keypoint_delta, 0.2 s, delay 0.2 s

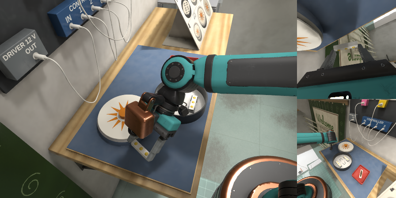R -57 483 249, -52 71 -49, 68 0 -73, 69. Camera 580, -6 75 66, 100 7 0

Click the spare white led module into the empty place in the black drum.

R555493540496499556438499541
